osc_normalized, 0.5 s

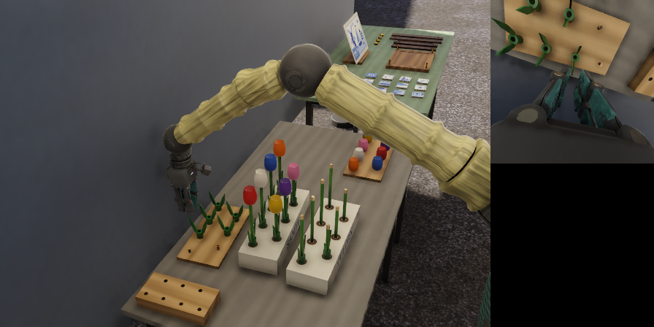R 814 -658 136, -1 1 -100, 39 92 0, 19. Base. Camera 619 574 1043, 1 -85 -53, -100 3 -5

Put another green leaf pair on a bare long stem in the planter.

[-0.004, -0.003, -0.083, -0.005, -0.006, 0.010, 0.66, 0.000, 0.000, 0.000]
